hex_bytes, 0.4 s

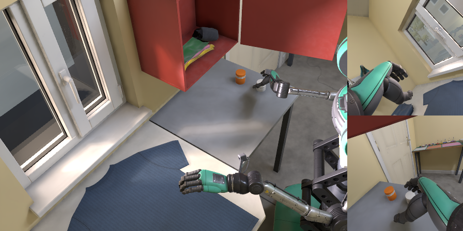R 313 1271 1378, -60 63 48, 55 -10 83, 82, tips 15 -2 124, 21 95 126, 4 96 125, -12 96 122, -27 95 107. L -51 1070 659, -77 64 4, 64 77 -3, 40, tips 15 -20 124, 21 -74 125, 4 -74 125, -12 -74 121, -27 -77 109. Base. Camera 2169, -7 73 68, 100 9 0

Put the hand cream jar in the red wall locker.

5B9A6F8AD7D883F96124880080080080080080080080080080080080080080080080080080080080080095B800800800800800800800800800800800800800800800800800800
